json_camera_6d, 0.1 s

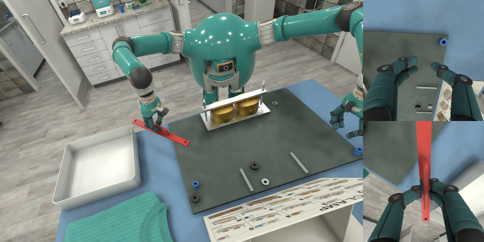R -97 23 799, 14 69 71, -53 66 -53, 0, tips 0 1 142, 12 1 144, -12 1 144. L 550 29 665, 17 69 70, 23 67 -71, 27, tips 0 24 145, 12 -20 146, -12 -19 146. Base. Camera 686, -18 -70 -70
{"right": {"position": [-0.097, 0.023, 0.799], "rotation": [0.833, 0.303, -0.462, -0.534, 0.658, -0.531], "gripper": 0.000, "thumb": [0.000, 0.001, 0.142], "index": [0.012, 0.001, 0.144], "middle": [-0.012, 0.001, 0.144]}, "left": {"position": [0.550, 0.029, 0.665], "rotation": [0.957, -0.285, 0.045, 0.232, 0.666, -0.709], "gripper": 0.027, "thumb": [0.000, 0.024, 0.145], "index": [0.012, -0.020, 0.146], "middle": [-0.012, -0.019, 0.146]}, "base": [0.000, 0.000, 0.000]}

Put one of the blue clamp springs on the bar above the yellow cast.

{"right": {"position": [-0.097, 0.022, 0.798], "rotation": [0.833, 0.303, -0.463, -0.534, 0.657, -0.532], "gripper": 0.000, "thumb": [0.000, 0.023, 0.126], "index": [0.012, -0.017, 0.133], "middle": [-0.012, -0.017, 0.133]}, "left": {"position": [0.563, 0.035, 0.657], "rotation": [0.957, -0.286, 0.045, 0.233, 0.668, -0.707], "gripper": 0.010, "thumb": [0.000, 0.017, 0.143], "index": [0.012, -0.016, 0.144], "middle": [-0.012, -0.016, 0.145]}, "base": [0.000, 0.000, 0.000]}
